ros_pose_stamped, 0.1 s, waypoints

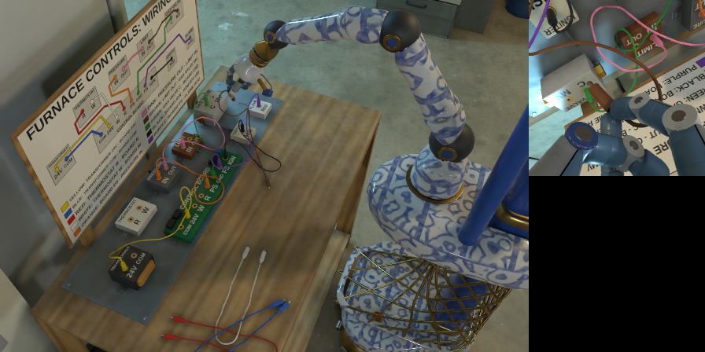R 692 18 1047, 51 15 -85, 68 53 51, 13, tips 0 28 101, 8 -1 142, -7 -2 141. Base. Camera 132 1041 2071, 26 -58 -77, -91 -41 1
pose: {position: {x: 0.6924, y: 0.0177, z: 1.0473}, orientation: {x: 0.446, y: 0.851, z: 0.195, w: 0.198}}
gripper: {position: 0.0125}
thumb: {thumb_x: 0.0000, thumb_y: 0.0282, thumb_z: 0.1007}
index: {index_x: 0.0076, index_y: -0.0014, index_z: 0.1421}
middle: {middle_x: -0.0066, middle_y: -0.0017, middle_z: 0.1414}
base: {forward: 0.0000, left: 0.0000, turn_left: 0.000}

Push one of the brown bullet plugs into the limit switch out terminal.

pose: {position: {x: 0.7645, y: 0.0783, z: 0.9793}, orientation: {x: 0.538, y: 0.747, z: 0.314, w: 0.232}}
gripper: {position: 0.0123}
thumb: {thumb_x: 0.0000, thumb_y: 0.0281, thumb_z: 0.1008}
index: {index_x: -0.0071, index_y: -0.0022, index_z: 0.1343}
middle: {middle_x: 0.0080, middle_y: -0.0034, middle_z: 0.1332}
base: {forward: 0.0000, left: -0.0006, turn_left: 0.000}
